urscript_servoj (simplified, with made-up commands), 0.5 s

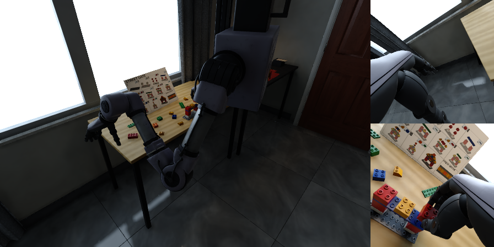R joints -23 46 113 19 -53 40, 397 -468 119, 0 0 -100, 97 -25 0, 25, tips 17 27 124, 22 68 125, 5 67 125, -12 43 56, -28 40 51. L joints 8 26 131 23 -99 17, 460 340 288, 0 0 -100, -100 0 0, 96, tips 15 12 123, 26 -105 124, 5 -106 125, -16 -106 122, -40 -102 103. Torso joints 533. Base. Camera -118 779 789, 37 -75 -55, -90 -43 -1
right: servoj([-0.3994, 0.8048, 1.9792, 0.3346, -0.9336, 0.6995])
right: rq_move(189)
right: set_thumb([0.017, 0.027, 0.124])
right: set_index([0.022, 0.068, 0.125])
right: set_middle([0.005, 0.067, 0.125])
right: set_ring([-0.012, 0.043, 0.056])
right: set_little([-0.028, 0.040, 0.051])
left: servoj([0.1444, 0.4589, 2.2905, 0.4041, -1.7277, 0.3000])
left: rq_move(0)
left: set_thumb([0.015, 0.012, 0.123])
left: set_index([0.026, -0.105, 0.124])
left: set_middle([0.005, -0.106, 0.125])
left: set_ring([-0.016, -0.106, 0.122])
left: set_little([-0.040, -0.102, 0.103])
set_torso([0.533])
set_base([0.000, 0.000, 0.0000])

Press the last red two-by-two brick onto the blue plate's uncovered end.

right: servoj([-0.3763, 0.7399, 1.9217, 0.3284, -0.9052, 0.6031])
right: rq_move(229)
right: set_thumb([0.022, 0.070, 0.103])
right: set_index([0.020, 0.045, 0.117])
right: set_middle([0.005, 0.044, 0.115])
right: set_ring([-0.012, 0.042, 0.056])
right: set_little([-0.027, 0.040, 0.051])
left: servoj([0.1440, 0.4596, 2.2908, 0.4049, -1.7272, 0.3008])
